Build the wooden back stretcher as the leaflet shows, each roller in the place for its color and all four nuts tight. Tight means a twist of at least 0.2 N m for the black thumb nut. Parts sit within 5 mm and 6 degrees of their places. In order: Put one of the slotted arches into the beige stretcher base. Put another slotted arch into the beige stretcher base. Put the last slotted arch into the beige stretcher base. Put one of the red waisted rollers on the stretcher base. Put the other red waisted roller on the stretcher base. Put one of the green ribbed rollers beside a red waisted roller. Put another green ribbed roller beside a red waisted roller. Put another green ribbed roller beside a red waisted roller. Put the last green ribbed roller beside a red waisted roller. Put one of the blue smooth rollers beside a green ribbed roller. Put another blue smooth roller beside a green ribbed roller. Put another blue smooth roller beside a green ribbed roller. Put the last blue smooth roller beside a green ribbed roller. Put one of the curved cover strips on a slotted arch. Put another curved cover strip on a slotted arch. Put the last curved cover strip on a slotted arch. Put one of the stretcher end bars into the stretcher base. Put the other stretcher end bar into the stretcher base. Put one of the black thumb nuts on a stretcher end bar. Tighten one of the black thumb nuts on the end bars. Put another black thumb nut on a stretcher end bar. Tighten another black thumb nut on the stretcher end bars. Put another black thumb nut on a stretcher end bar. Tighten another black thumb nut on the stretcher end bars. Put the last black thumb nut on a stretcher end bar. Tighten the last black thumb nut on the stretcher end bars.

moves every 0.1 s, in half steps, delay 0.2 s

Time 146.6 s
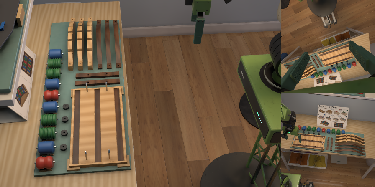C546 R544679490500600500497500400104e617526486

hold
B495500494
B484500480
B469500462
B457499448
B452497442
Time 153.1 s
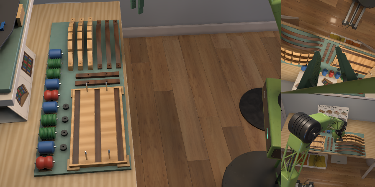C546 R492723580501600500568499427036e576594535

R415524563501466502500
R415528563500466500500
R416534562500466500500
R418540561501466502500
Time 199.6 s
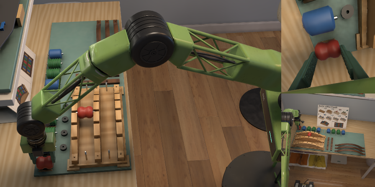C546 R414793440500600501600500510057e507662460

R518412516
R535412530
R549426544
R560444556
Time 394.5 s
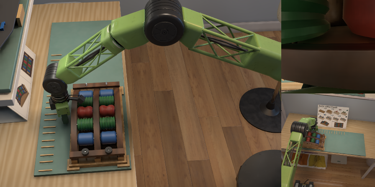C546 R424802495501600500528500404025e519672495

R501396502500468500500
R501410504500440500500
R506418511500426500500
R510420517500424500500
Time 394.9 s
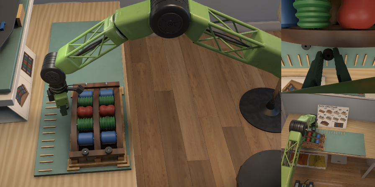C546 R424785496500600501544500410025e524660495

R513434525500424497500
R517444533500424497500
R520454540500426500500
R524466547500428500500
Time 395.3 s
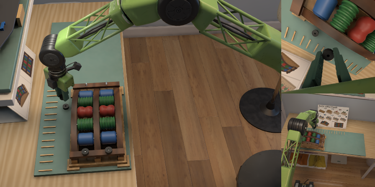C546 R427768500500600501587500450025e530651498

R528480551499428498500
R529492556499428498500
R528500559500428500500
R529504556500428500500
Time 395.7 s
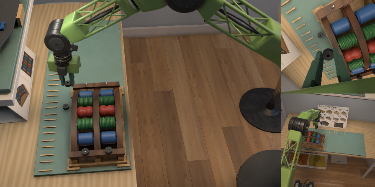C546 R431762509500600500600500497025e534645503

R530516555502428499500
R528526554502428499500
R525540551500428500500
R523556545500426500500
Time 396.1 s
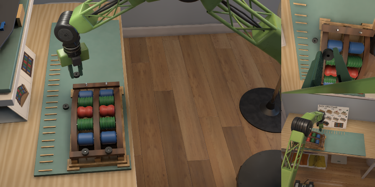C546 R438763522500600500586500550025e537641510

R515564531500434500500
R508560514500450500500
R504542505500470500500
R501522502
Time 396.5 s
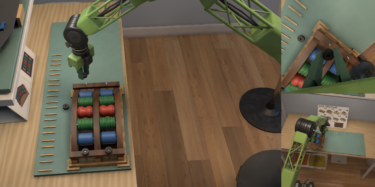C546 R443776532500600500544500590025e535646517

R500506500500498500500
hold
hold
hold
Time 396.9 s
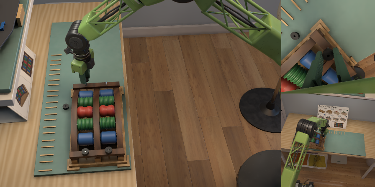C546 R443781532500600500535500594025e534647517

R500508500
R500516500
R500518503
R501512502
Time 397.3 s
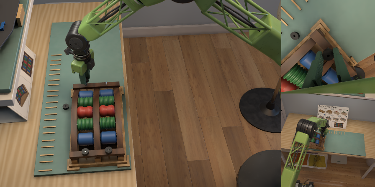C546 R443782532500600500536499593025e533648517

R500512500
R499516498500504500500
R500516500500534500500
R500516500500566500500
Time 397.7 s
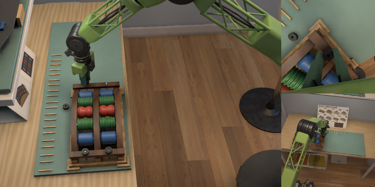C546 R443784532500600500536500593025e533649517

R500516500500578500500
R500510500500580500500
R500498500501580502500
R500498500501580502500
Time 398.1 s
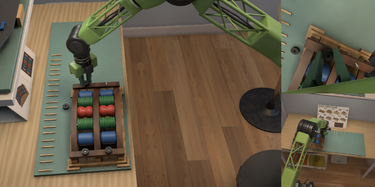C546 R443786532500600500580500560024e532650518

R498498501500580500500
R498498501500580500500
R498498501501580502500
R497498500501580502500
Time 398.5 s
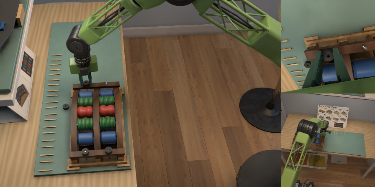C546 R444786532501600500599499510024e532650518

R497498500501580502500
R497498500501580502500
R497498500501582502500
R496498501501582502500
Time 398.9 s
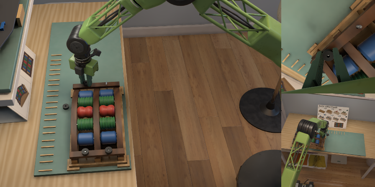C546 R444786532501600500587499450024e532650518

R496498501501580502500
R496498501503580500500
R496498501503580500500
R496498501501580502500
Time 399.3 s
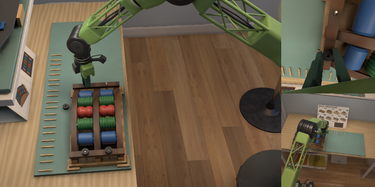C546 R444786532501600500534500406024e532650517

R497498502501580502500
R497498502501580502500
R497498502501580502500
R497498502503580500500
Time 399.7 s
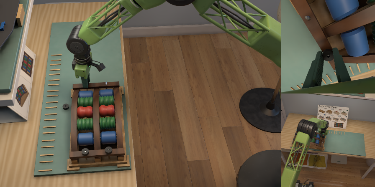C546 R444786532501600500481500402024e532650517

R497498502503580500500
R497498502503580500500
R497498502503580500500
R498498504503580500500
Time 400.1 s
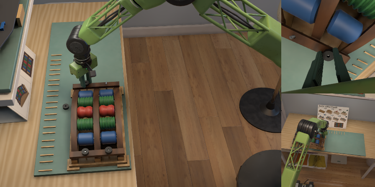C546 R444786531501600500427500431024e532650517

R498498504503580500500
R498498504503580500500
R498498504503580500500
R498498504503580500500
